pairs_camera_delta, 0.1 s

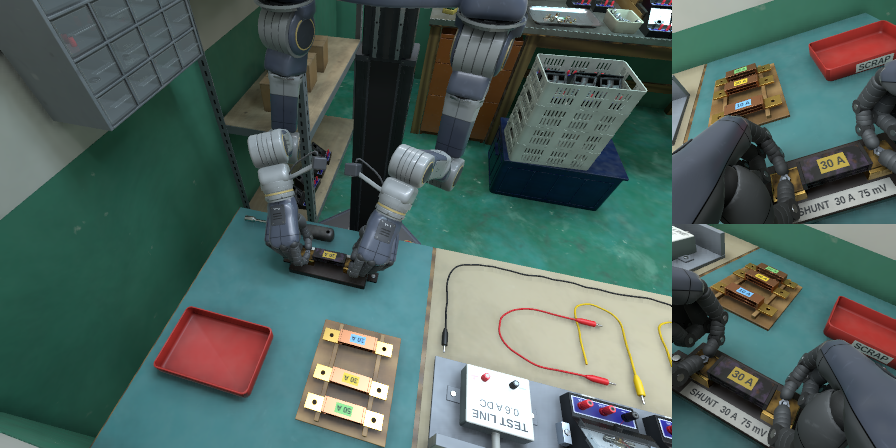R -60 67 725, 37 63 68, -15 76 -63, 0, tips 18 35 106, 19 56 108, 7 44 69, -9 40 61, -21 40 55. L 35 86 708, -36 55 75, 16 -76 63, 0, tips 18 -36 106, 20 -56 108, 6 -43 70, -10 -40 62, -21 -39 56. Base. Camera 633, 0 -64 -77

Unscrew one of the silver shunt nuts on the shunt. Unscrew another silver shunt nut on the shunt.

R: position x=+0 y=+0 z=+1 rotation rx=-0.6 ry=-16.0 rz=-19.2 thumb thumb_x=+1 thumb_y=+8 thumb_z=-4 index index_x=+2 index_y=-8 index_z=-4 middle middle_x=+0 middle_y=+0 middle_z=-3 ring ring_x=+0 ring_y=+0 ring_z=-2 little little_x=+0 little_y=-1 little_z=-1 | L: position x=+0 y=+1 z=+0 rotation rx=-0.1 ry=-16.4 rz=-19.5 thumb thumb_x=+0 thumb_y=-7 thumb_z=-3 index index_x=+1 index_y=+8 index_z=-4 middle middle_x=+0 middle_y=+0 middle_z=-3 ring ring_x=+0 ring_y=+0 ring_z=-3 little little_x=+0 little_y=+0 little_z=-2 | base forward=+0 left=+0 turn_left=+0.0
